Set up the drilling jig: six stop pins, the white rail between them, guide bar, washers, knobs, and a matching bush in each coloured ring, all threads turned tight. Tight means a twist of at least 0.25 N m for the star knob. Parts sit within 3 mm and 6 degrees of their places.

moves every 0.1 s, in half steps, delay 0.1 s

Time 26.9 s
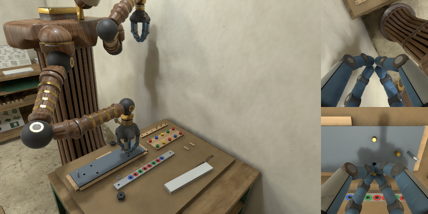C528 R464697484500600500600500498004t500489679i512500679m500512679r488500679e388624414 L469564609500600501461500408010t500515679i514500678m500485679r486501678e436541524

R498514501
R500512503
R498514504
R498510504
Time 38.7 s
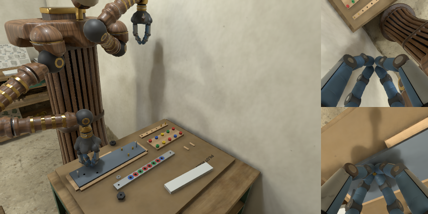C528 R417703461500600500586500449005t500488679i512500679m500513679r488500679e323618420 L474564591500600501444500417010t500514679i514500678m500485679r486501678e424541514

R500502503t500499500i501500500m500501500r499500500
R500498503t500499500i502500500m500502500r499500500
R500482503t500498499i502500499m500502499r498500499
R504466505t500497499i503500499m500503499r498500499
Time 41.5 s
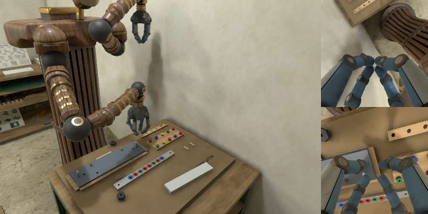C528 R479686521500600500597500478033t500473679i526500679m500526679r473500679e427626432 L472564603500600501454500411010t500514679i514500678m500485679r486501678e432541520

B500500545
B500500529
hold
hold
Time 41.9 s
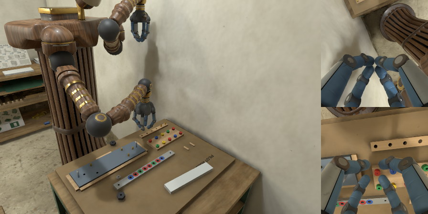C528 R484686531500600500599500487033t500473679i526500679m500526679r473500679e440626437 L469565612500600500463500407010t500514679i514500678m500485679r486501678e437541525

hold
hold
hold
hold
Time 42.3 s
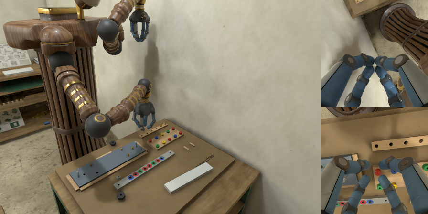C528 R483686530500600500599500487033t500473679i526500679m500526679r473500679e440626437 L469564611500600501463500407010t500514679i514500678m500485679r486501678e437541525

hold
hold
R514506522500498500500
R531514546500496500500
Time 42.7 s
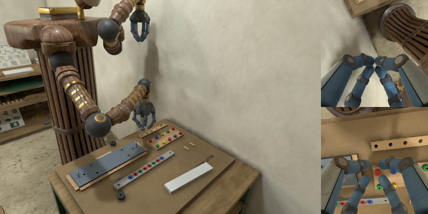C528 R484686531500600500599500487033t500473679i526500679m500526679r473500679e440626437 L469564611500600501463500407010t500514679i514500678m500485679r486501678e437541525

R545520569500494500500
R556524583499494498500e565506572
R559526588499492498500e567500578
R559526588502492499500e561500580
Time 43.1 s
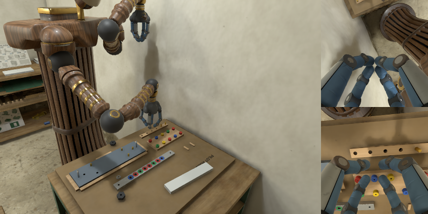C528 R495691546499600499600501491033t500473679i526500679m500526679r473500679e452628450 L469564611500600501463500407010t500514679i514500678m500485679r486501678e437541525

R558526586502492499500e553502580
R556526583500492497500e546502580
R545520569500494497500e536500566
R534514550502496496500e524498547
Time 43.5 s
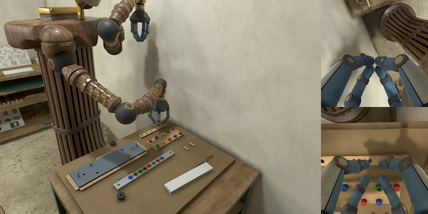C528 R509698566499600499600501498033t500473679i526500679m500526679r473500679e467628472 L469565611500600501463500407010t500514679i514500678m500485679r486501678e436541525

R517506527e509502523
R503500508
hold
hold
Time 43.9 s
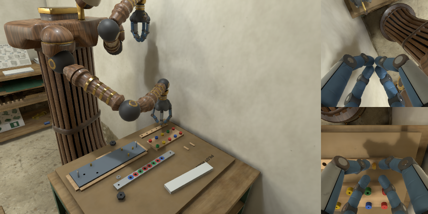C528 R512699569500600500600500498033t500473679i526500679m500526679r473500679e468628475 L469564611500600500463500407010t500514679i514500678m500485679r486501678e437541525

hold
hold
R498508501t500505500i494500500m500495500r506500500
R500518500
R500524500t500505500i494500500m500494500r506500500
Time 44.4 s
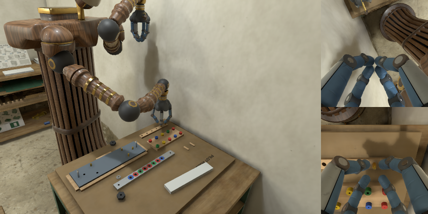C528 R512700569500600500600500498032t500474679i526500679m500526679r474500679e468628475 L469564611500600500463500407010t500514679i514500678m500485679r486501678e437541525

R498524501t500505500i494500500m500494500r507500500
R497518502t500505500i494500500m500494500r506500500
R498510501500500500500t500505500i493500499m500494499r507500499
Rt500505500i493500499m500494499r507500499
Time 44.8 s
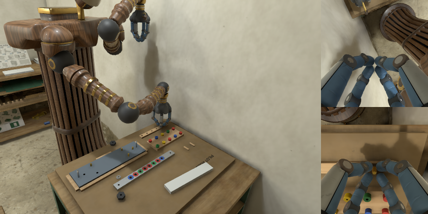C528 R512705569500600500600500498018t500481679i518500680m500519679r482500680e467631476 L469564611500600500463500407010t500514679i514500678m500485679r486501678e437541525

Rt500505500i494500500m500494500r506500500
Rt500505500i494500500m500495500r506500500
Ri500500499m500495500r501500499
Rt500504497i493500495m500494496r508500495
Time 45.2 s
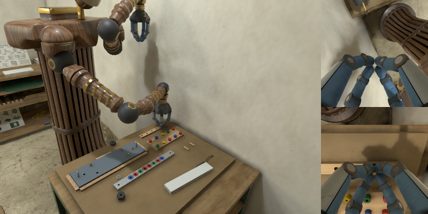C528 R512705569500600500600500498007t500486680i513500681m500513680r487500681e466631476 L469564611500600500463500407010t500514679i514500678m500485679r486501678e437541525

Rt500508495i487500492m500489493r513500492
Rt500511493i482500490m500485490r518500490
R498496501t500510494
R498482501i484500491
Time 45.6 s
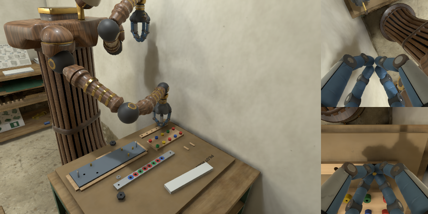C528 R512705569500600500600500498004t500488679i512500679m500512679r488500679e466631476 L469565611500600500463500407010t500514679i514500678m500485679r486501678e437541525

R497464500r516500490e509480496
R494444495500504500500e509472489
R485432483500508500500e502476479
R469436458500508500500e487482455
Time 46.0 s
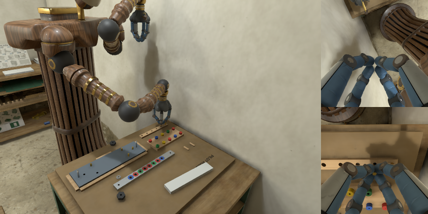C528 R511696568500600500600500496004t500488679i512500679m500512679r488500679e468626473 L469564611500600500463500407010t500514679i514500678m500485679r486501678e437541525

R452450434500508503500e468492432
R443468418500510503500e454498420
R439484413498510501500
R436494413498510501500
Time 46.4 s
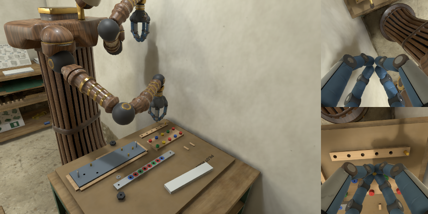C528 R502687555500600501600500490004t500488679i512500679m500512679r488500679e461625460 L469564611499600500463500407010t500514679i514500678m500485679r486501678e437541525

R436500413500510503500e427510420
R436502413500510503500e422504421
R438502414498510501500
R439500413498510501500
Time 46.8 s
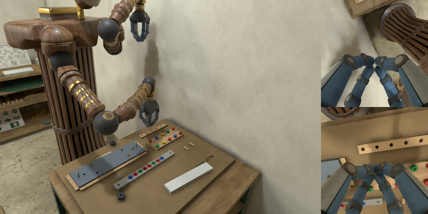C528 R488686535501600501598499483004t500488679i512500679m500512679r488500679e445627442 L469564611499600500463500407010t500514679i514500678m500485679r486501678e437541525

R436500413498510504500e409498433
R436500413498512504500e404492436
R438500414498512501500e395492441
R438500414498510501500e388490445
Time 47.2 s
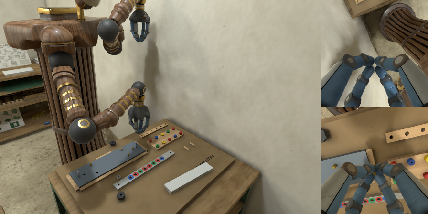C528 R475686516500600501597500475004t500488679i512500679m500512679r488500679e423627426 L469564611499600500463500407010t500514679i514500678m500485679r486501678e437541525

R439500413498510501500e385484450
R439500413498510501500e382478457
R439500416500510503500
R439498416500510503500
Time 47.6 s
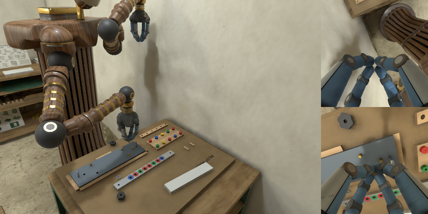C528 R461686496501600500594499467004t500488679i512500679m500512679r488500679e396624415 L469564611500600500463500407010t500514679i514500678m500485679r486501678e437541525

R438498414498510501500
R439498416498510501500
R440498415498510501500e376462496
R440498415498510501500
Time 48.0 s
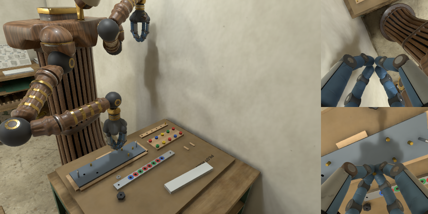C528 R446686474500600501591500459004t500488679i512500679m500512679r488500679e359617411 L469564611500600500463500407010t500514679i514500678m500485679r486501678e437540525

R438500414498510501500
R440510418498510501500
R445520424498510501500
R462532448500508500500
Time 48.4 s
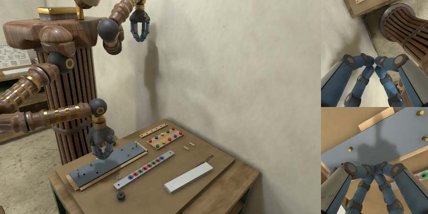C528 R432688454500600500588500452004t500488679i512500679m500512679r488500679e334611416 L469564611500600500463500407010t500514679i514500678m500485679r486501678e437540525

R482538476500506500500
R492526493
hold
hold
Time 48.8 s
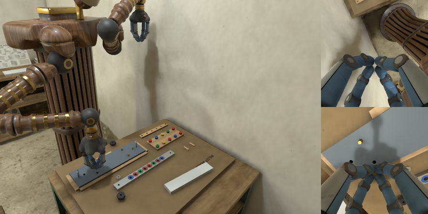C528 R428695449500600501586500449004t500488679i512500679m500512679r488500679e330613418 L469564611500600501463500407010t500514679i514500678m500485679r486501678e437541525

hold
hold
hold
R501504502
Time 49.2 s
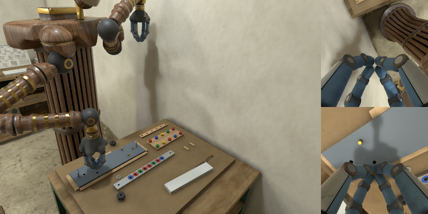C528 R428695449500600500586500449004t500488679i512500679m500512679r488500679e330613418 L469564611500600501463500407010t500514679i514500678m500485679r486501678e437541525

R500512500
R498520501e503504500
R498522504
R498518504
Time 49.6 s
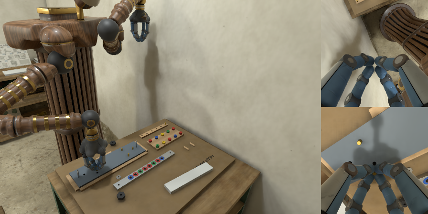C528 R428698448500600500586500449004t500488679i512500679m500512679r488500679e330614419 L469564611500600501463500407010t500514679i514500678m500485679r486501678e437541525

R500512503
R500514503
R500516503
R498508501
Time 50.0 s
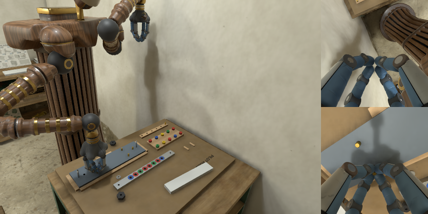C528 R428702449500600500586500449004t500488679i512500679m500512679r488500679e330616419 L469564611500600501463500407010t500514679i514500678m500485679r486501678e437541525

R498500501
hold
hold
R500500503t500505498i492500496m500492496r508500496
R498502501t500501500i499500500m500499500r501500500
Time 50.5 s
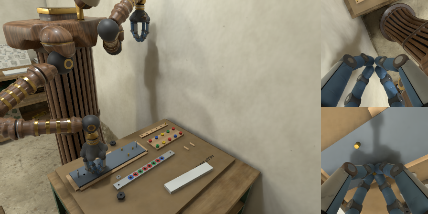C528 R428703448500600500586500449004t500488679i512500679m500512679r488500679e330616419 L469564611500600501463500407010t500514679i514500678m500485679r486501678e437541525

R498502501t500499500i501500500m500501500r499500500
R500496503t500499499i501500499m500501499r499500499
R500482503t500498499i502500499m500502499r498500499
R500466503t500497499i503500499m500503499r498500499
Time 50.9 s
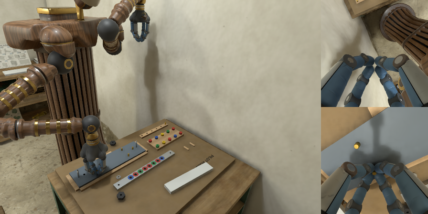C528 R428703448500600500586500449008t500486679i514500680m500514679r486500680e330617419 L469564611500600501463500407010t500514679i514500678m500485679r486501678e437541525

R504450512500498500500t500492500i510500500m500509500r491500500
R513442525500496500500t500488500i513500500m500512500r488500500
R533446548498492501500t500491500i510500500
R550456572500490500500t500495500
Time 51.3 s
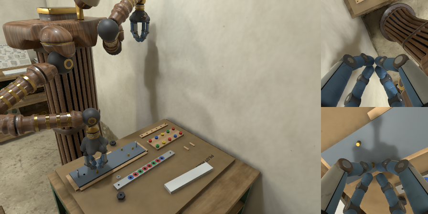C528 R430693451500600500587500450023t500478679i521500679m500521678r479500679e332613417 L469564611500600501463500407010t500514679i514500678m500485679r486501678e437541525

R558474586500490500500e610516471
R560488590500492500500
R560496590500492500500
R560498590500490500500
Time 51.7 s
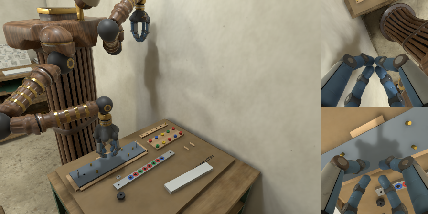C528 R444687470500600500590500457034t500473679i527500679m500526678r473500679e363618411 L469565611500600501463500407010t500514679i514500678m500485679r486501678e437541525

R560498590500490500500
R562498591502490499500e628526516
R562498591502490499500e626522524
R560500590500490500500e622522532
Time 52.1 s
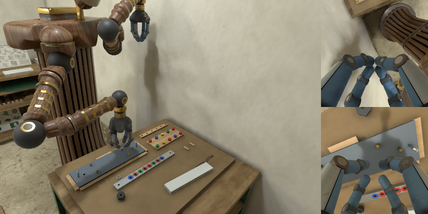C528 R456687488499600500593500463034t500473679i527500679m500526678r473500679e386623413 L469564611500600501463500407010t500514679i514500678m500485679r486501678e437541525

R560500590499490498500e618520540
R560498590500490497500e613516546
R560498590502492499500e607512551
R560498590502492499500e601510557
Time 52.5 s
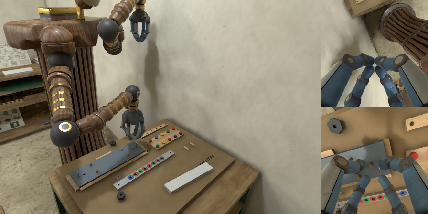C528 R470687507499600499596501471034t500473679i527500679m500527678r473500679e414627422 L469565611500600501463500407010t500514679i514500678m500485679r486501678e437541525

R560498590500490497500e596506561
R560500590500490497500e592504564
R560500590502490499500e587500568
R560498590502490499500e581496570
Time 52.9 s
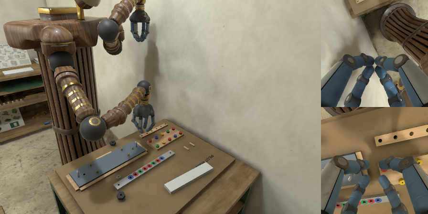C528 R486687530499600499598501478034t500473679i527500679m500527678r473500679e443629441 L469565611500600501463500407010t500514679i514500678m500485679r486501678e437541525

R561498587500490497500e576492573
R562498588500490497500e570490575
R562498588500490497500e565490579
R562500588500490497500e561488580
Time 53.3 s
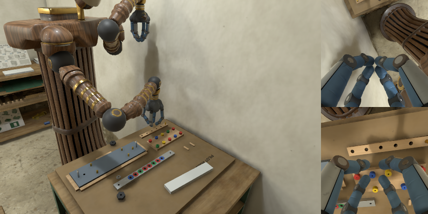C528 R500687549499600499599501486034t500473679i527500679m500527678r473500679e460626459 L469564611500600501463500407010t500514679i514500678m500485679r486501678e436541525

R562500588500492497500e556486580
R560502585500492497500e549486581
R558520579503490498500e537494577
R550540568503490498500e525504568
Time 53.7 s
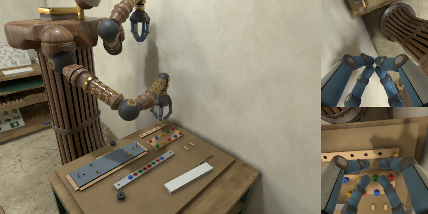C528 R512688567499600499600501492034t500473679i527500679m500527678r473500679e469624474 L469565611500600501463500407010t500514679i514500678m500485679r486501678e437541525

R529550540502492496500e510514545
R513550515500494497500e499518518
R504530502
hold
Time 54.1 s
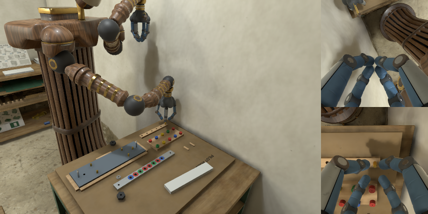C528 R520699577499600499600501498034t500473679i527500679m500527678r473500679e473626486 L469565612500600500463500407010t500514679i514500678m500485679r486501678e437541525

R498498497
hold
hold
hold
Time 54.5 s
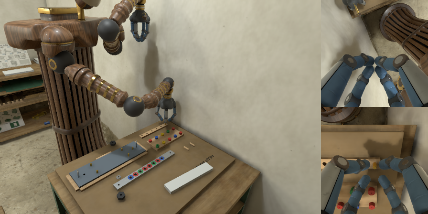C528 R520699577499600500600501498034t500473679i527500679m500527678r473500679e472626485 L469565611500600500463500407010t500514679i514500678m500485679r486501678e437541525

hold
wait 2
R497508500t500504500i496500500m500496500r505500500
R498516501
R498522501500500497500t500504500i495500500m500496500r506500499
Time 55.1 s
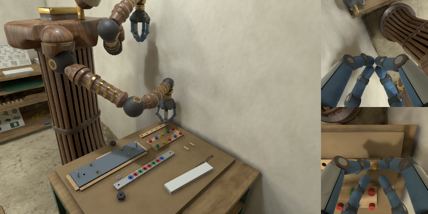C528 R520701577499600500600501498030t500475679i525500679m500525679r475500679e472627485 L469565611500600500463500407010t500514679i514500678m500485679r486501678e437541525

R498524501t500504500i495500500m500496500r506500499
R498518501500500500500t500504500i495500500m500496500r505500500
R498510501t500504500i495500500m500496500r504500500
Rt500505500i495500500m500495500r505500500
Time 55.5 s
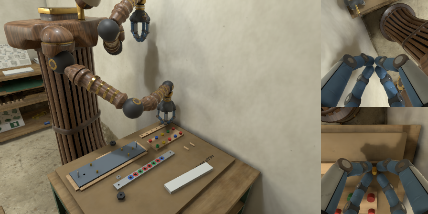C528 R520705577500600500600500498021t500480679i520500679m500520679r482500679e471630485 L469564611500600500463500407010t500514679i514500678m500485679r486501678e437541525

Rt500504500i495500500m500495500r505500500
Rt500505500i495500500m500495500r505500500
Rt500505500i494500500m500495500r505500500
Rt500505500i494500500m500495500r506500500
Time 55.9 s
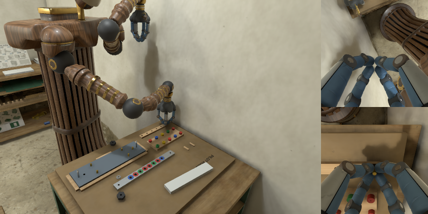C528 R520705577500600500600500498010t500486679i514500679m500515679r486500679e471630485 L469565611500600500463500407010t500514679i514500678m500485679r486501678e437541525

Rt500501500i499500499m500495500r501500499
Rt500503498i494500496m500496497r505500496
R497498500t500507496i488500493m500490494r511500493
R497484500t500511494i483500491m500486491r516500491
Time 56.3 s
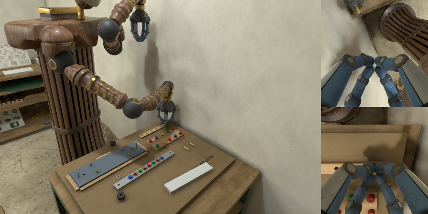C528 R520705577500600500600500498006t500487679i513500680m500513679r487500679e471630485 L469565611500600500463500407010t500514679i514500678m500485679r486501678e437541525

R497466500t500510494i483500490m500486491r516500491
R487450489r516500491e505474479
R476442473
R459450451
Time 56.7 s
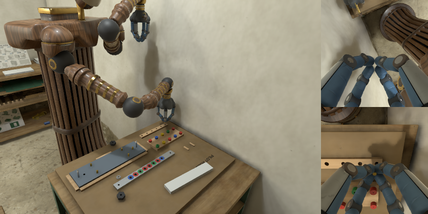C528 R518697575500600500600500498004t500488678i512500679m500512678r488500679e472627483 L469565611499600500463500407010t500514679i514500678m500485679r486501678e437541525

R442468431
R435482421e456506416
R432494421e451506417
R432498421e445508418
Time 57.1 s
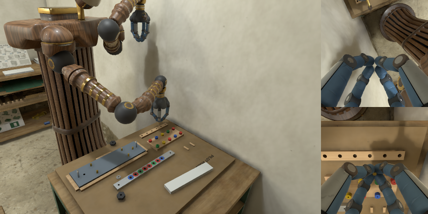C528 R506691559501600500600499498004t500488678i512500679m500512678r488500679e465626467 L469564611499600500463500407010t500514679i514500678m500485679r486501678e437541525

R432500421e441510422
R435500421e436508426
R435502421e431504426
R432500421e427500427
